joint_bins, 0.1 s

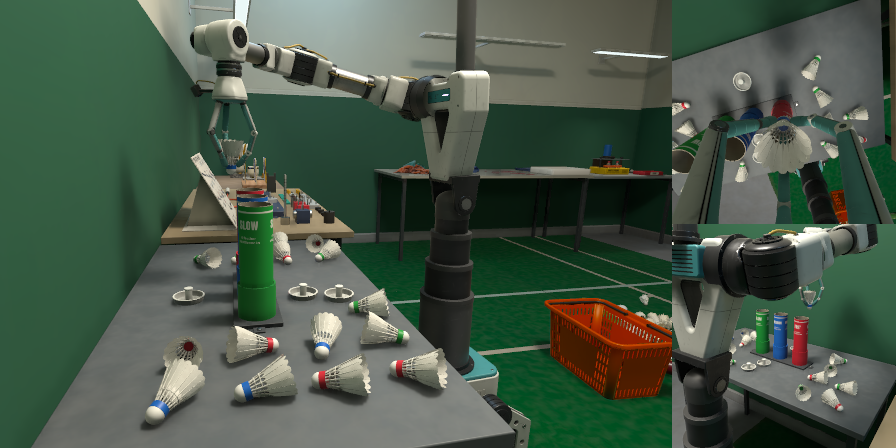R joints 108 15 -102 60 -75 91 3, 643 -9 307, 0 -2 -100, -76 -65 1, 22, tips 0 -18 199, 14 9 199, -15 9 199. Torso joints 327. Base. Camera 719 1105 374, -30 -93 -20, -95 30 2

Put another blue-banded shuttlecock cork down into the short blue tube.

126 122 131 126 130 125 132 11 128 128 128 128 128 128 128 128 128 128 128 128 128
